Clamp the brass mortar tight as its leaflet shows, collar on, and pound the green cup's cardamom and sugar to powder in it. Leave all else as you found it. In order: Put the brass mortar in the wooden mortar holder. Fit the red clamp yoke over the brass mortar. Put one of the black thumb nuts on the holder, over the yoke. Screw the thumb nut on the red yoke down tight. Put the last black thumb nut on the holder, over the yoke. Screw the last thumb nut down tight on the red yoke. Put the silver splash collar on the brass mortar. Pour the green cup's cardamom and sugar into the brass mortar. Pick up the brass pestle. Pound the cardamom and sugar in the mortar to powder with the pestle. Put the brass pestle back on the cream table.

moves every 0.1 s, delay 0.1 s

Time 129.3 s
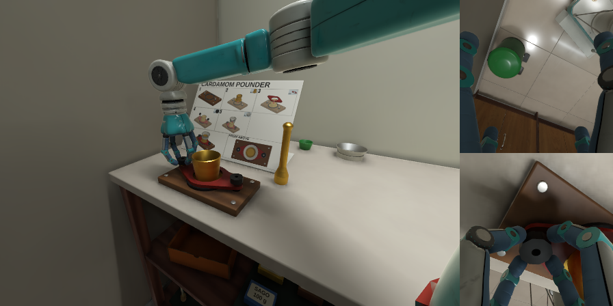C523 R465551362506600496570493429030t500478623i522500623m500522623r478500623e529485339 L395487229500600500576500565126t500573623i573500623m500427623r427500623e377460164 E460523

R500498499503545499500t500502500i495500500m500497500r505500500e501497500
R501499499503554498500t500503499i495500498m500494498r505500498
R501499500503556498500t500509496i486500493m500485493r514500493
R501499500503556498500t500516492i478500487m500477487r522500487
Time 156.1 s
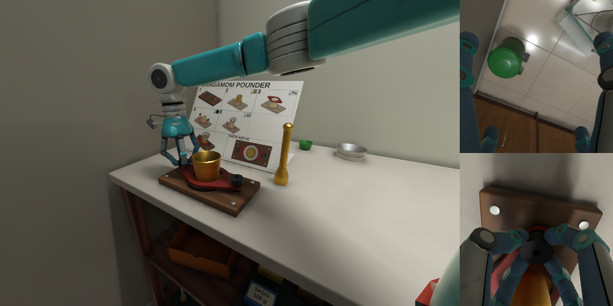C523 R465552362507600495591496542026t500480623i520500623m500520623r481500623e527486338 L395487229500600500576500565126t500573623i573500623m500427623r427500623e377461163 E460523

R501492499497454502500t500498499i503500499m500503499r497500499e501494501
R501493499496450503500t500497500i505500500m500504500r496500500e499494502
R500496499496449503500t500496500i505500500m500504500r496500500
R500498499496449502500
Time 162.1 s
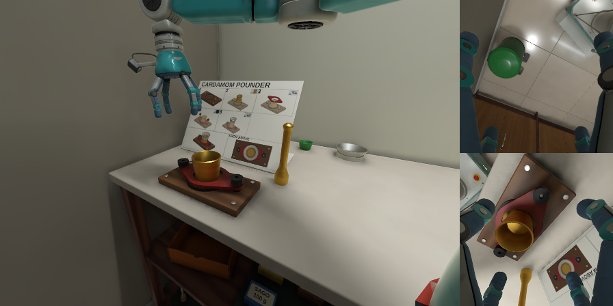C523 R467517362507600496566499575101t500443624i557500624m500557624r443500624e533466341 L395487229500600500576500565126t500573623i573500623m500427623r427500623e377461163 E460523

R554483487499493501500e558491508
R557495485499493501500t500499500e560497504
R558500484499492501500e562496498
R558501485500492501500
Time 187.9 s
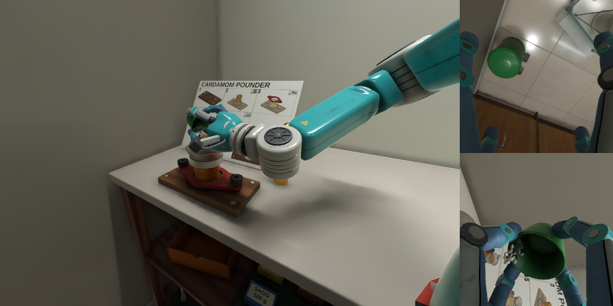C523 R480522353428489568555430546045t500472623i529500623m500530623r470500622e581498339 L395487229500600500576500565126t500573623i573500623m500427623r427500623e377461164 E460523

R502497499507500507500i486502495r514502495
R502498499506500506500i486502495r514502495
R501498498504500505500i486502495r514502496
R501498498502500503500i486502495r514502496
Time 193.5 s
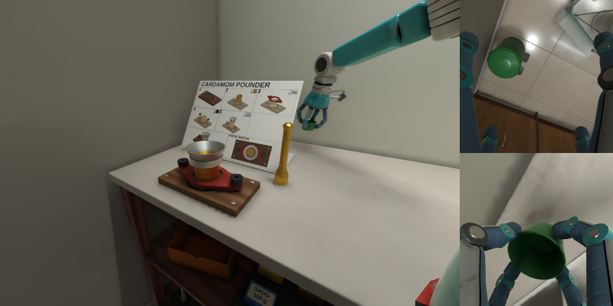C523 R576542421497596529433520428045t500472623i529500622m500530623r470500622e594470337 L395487229500600500576500565126t500573623i573500623m500427623r427500623e377461163 E460523

R500535499i486503495r514503495
R500526499i486503495r514503495
R500519499i486503495r514503495
R500512499i486503495r514503495
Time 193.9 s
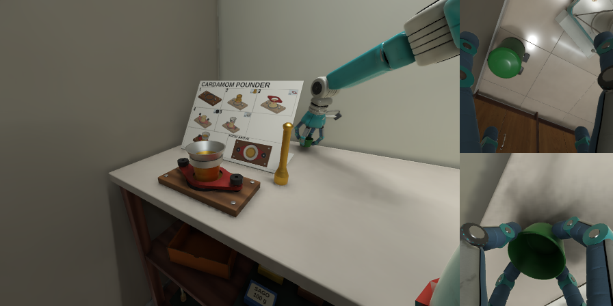C523 R576557421497596529433520428045t500472623i529500622m500530623r470500622e591480339 L395487229500600500576500565126t500573623i573500623m500427623r427500623e377460163 E460523

R500506499i486503495r514503495
Ri486503495r514503495
Ri486503495r514503495
Ri486503495m500484494r514503495
Ri486503495r514503495
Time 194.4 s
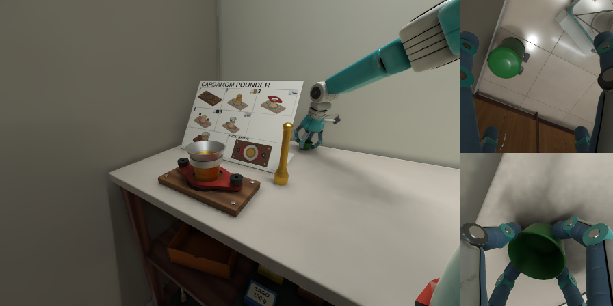C523 R576560421497596529433520429045t500472623i529500622m500530623r470500622e590482339 L395487229500600500576500565126t500573623i573500623m500427623r427500623e377461164 E460523

Rt500504499i493502498m500492498r507502498
R501498500t500501500i499500500m500500501r501500500
Rt500498500i501500500m500502500r499500500
Rt500497500i503500500m500502500r498500500
R500498499t500496500i504500500m500503500r497500500
Rt500492500i508500500m500507500r492500500
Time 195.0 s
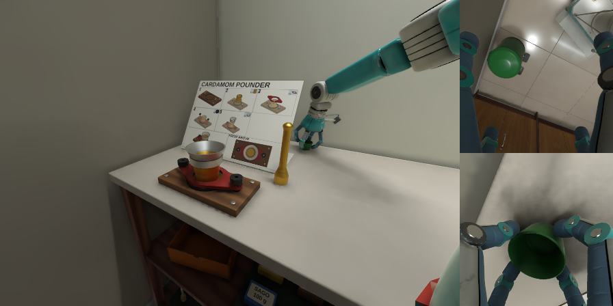C523 R576559421497596529433520429050t500469623i531500623m500532623r468500623e590482339 L395487229500600500576500565126t500573623i573500623m500427623r427500623e377461164 E460523

R500493500t500491500i508500500m500508500r492500500
R501485500i507500500
R501473498e507481498
R501460495500502501500e510472495
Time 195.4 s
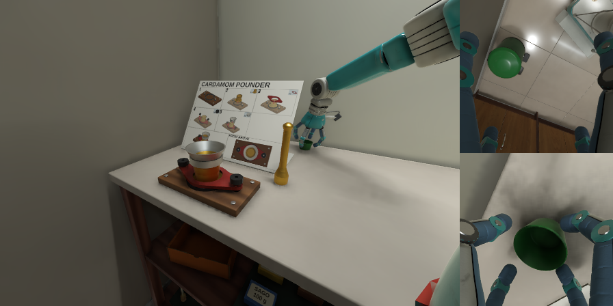C523 R576555421497596529433520429066t500460623i539500623m500539623r461500623e591480339 L395487229500600500576500565126t500573623i573500623m500427623r427500623e377460163 E460523

R503452487499505502500
R506452475497510503500
R509460463496515504500
R511471453496519505500
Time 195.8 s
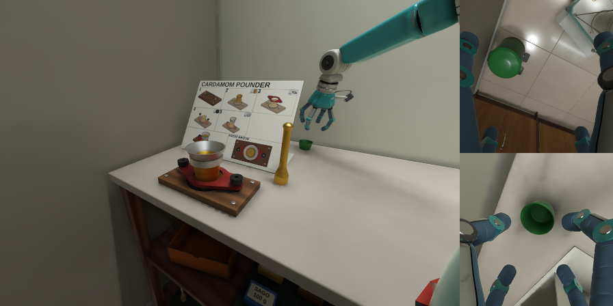C523 R577538415497596528427517434067t500460623i540500623m500540623r460500622e599466334 L395487229500600500576500565126t500573623i573500623m500427623r427500623e377460164 E460523

R511480446495521505500
R510486443494523505500
R505488443494525505500
R496487444494528506500
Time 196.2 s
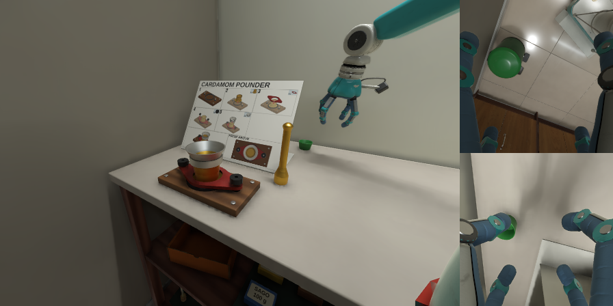C523 R582528390498598521407506464067t500460623i540500623m500540623r460500622e613454319 L395487229500600500576500565126t500573623i573500623m500427623r427500623e377461164 E460523

R483486448493530506500
R470486455492531505500
R459486464493531503500
R451487473494530502500
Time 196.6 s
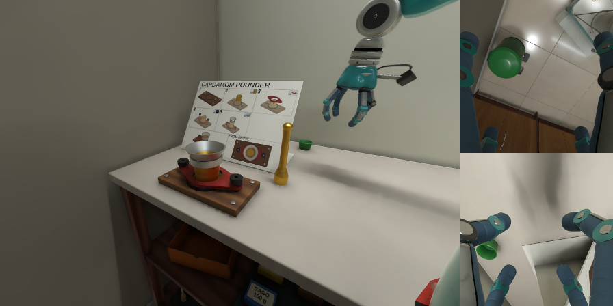C523 R573522368499599513400498508067t500460623i540500623m500540623r460500622e619448309 L395487229500600500576500565126t500573623i573500623m500427623r427500623e377461164 E460523

R447488480494528502500
R445489485494526502500
R446490488495523501500
R450491490496521501500
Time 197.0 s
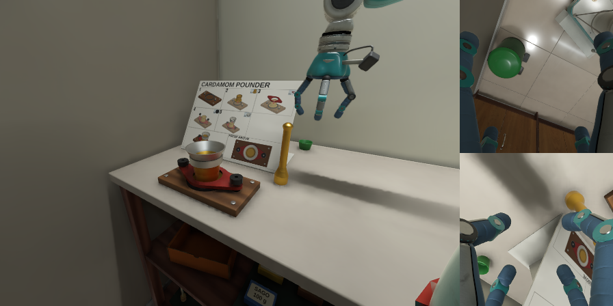C523 R550517359500600505412498547067t500460623i540500623m500540623r460500622e613451318 L395487229500600500576500565126t500573623i573500623m500427623r427500623e377460164 E460523

R459492493497517501500e475508525
R472494495498512500500
R485495497499507500500
R495498498499503500500
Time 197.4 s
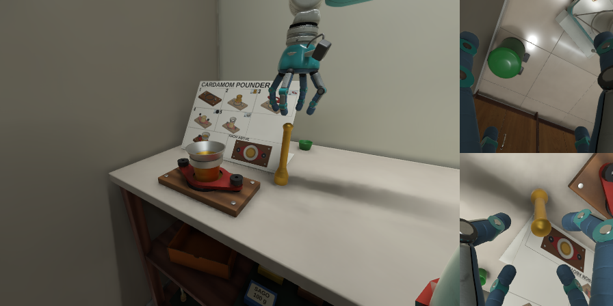C523 R535515356500600501424500565067t500460623i540500623m500540623r460500622e602456329 L395487229500600501576500565126t500573623i573500623m500427623r427500623e377461163 E460523

hold
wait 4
R500499500
hold
hold
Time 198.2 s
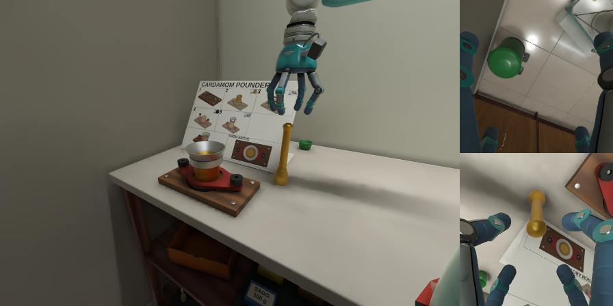C523 R534515356500600500426500567067t500460623i540500623m500540623r460500622e601456330 L395487229500600500576500565126t500573623i573500623m500427623r427500623e377461163 E460523

hold
R501509498t500508500i492500500m500492500r508500500
R502520498t500502500i498500500m500497500r502500500
R502531498t500506499i492500499m500491498r508500499
R501538499t500505500i495500500m500495500r504500500
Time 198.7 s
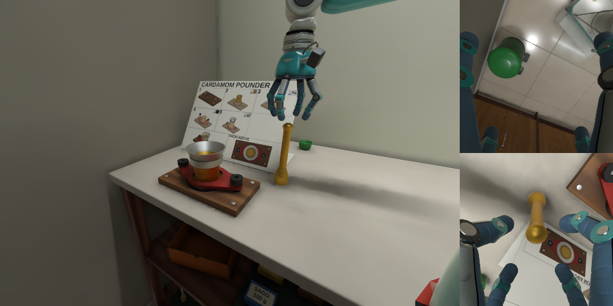C523 R534519356500600500426500567059t500464623i537500623m500537623r464500623e601457330 L395487229500600500576500565126t500573623i573500623m500427623r427500623e377461164 E460523

R500537499t500505500
R501531499t500504501i496500501m500497501r503500501
R501522499t500503500m500497500r503500500
R501513499i497500500m500496500
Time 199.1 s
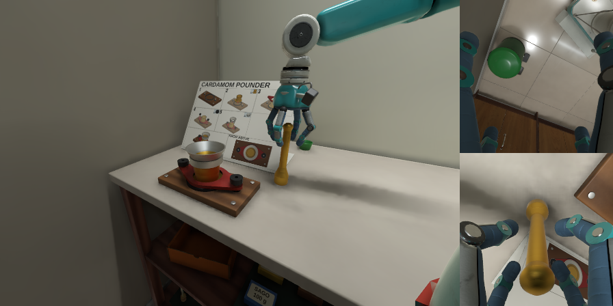C523 R534534356500600500425501567051t500468623i532500623m500532623r467500622e600462332 L395487229500600500576500565126t500573623i573500623m500427623r427500623e377461163 E460523

R500506499t500507498i491500497m500490497r509500498
Rt500502499i497500499m500498499r501500500
Rt500499501i501500501m500501501r500500501
Rt500497501
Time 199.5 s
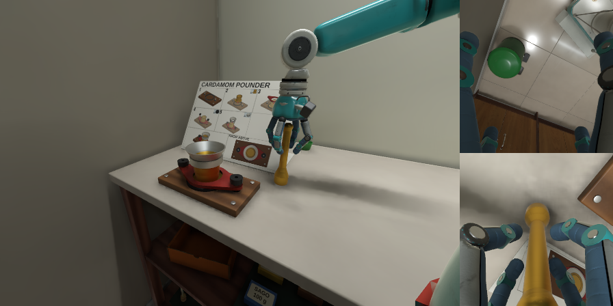C523 R534539355500600500426500567039t500473622i527500622m500526622r472500622e599464333 L395487229500600500576500565126t500573623i573500623m500427623r427500623e377461163 E460523

Rt500502501i498500501m500498501r502500501
Rt500505500i495500500m500495500r505500500
Ri494500500m500494500
Rt500505500i495500500m500495500r505500500
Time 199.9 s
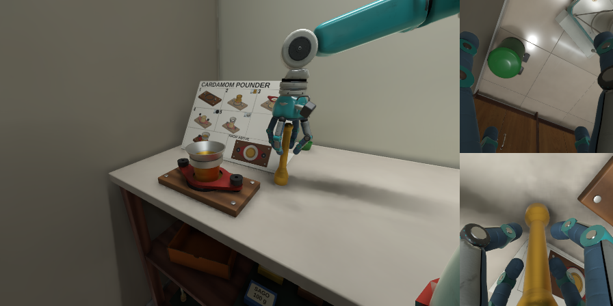C523 R534539355500600500425500567039t500474623i526500623m500526623r473500623e599464333 L395487229500600500576500565126t500573623i573500623m500427623r427500623e377461163 E460523

Rt500505500i495500500m500495500r505500500
Rt500505500i494500500m500494500r505500500
Rt500505500i494500500m500495500r505500500
Rt500505500i494500500m500494500r505500500
